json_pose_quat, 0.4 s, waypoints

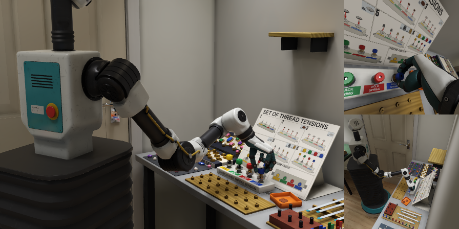R 557 -428 81, 0 0 -100, 49 -87 0, 20, tips 11 29 124, 24 62 124, 7 65 126, -10 43 55, -22 42 51. Base. Camera -954 -916 617, 85 49 -20, 50 -87 -1
{"arm": {"position": [0.557, -0.428, 0.081], "rotation": [0.001, 0.967, 0.255, 0.000], "gripper": 0.020, "thumb": [0.011, 0.029, 0.124], "index": [0.024, 0.062, 0.124], "middle": [0.007, 0.065, 0.126], "ring": [-0.010, 0.043, 0.055], "little": [-0.022, 0.042, 0.051]}, "base": [0.000, 0.000, 0.000]}

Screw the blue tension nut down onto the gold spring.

{"arm": {"position": [0.553, -0.429, 0.103], "rotation": [0.000, 0.964, 0.265, -0.001], "gripper": 0.042, "thumb": [0.013, 0.019, 0.124], "index": [0.024, 0.075, 0.125], "middle": [0.008, 0.076, 0.126], "ring": [-0.010, 0.042, 0.061], "little": [-0.021, 0.040, 0.056]}}
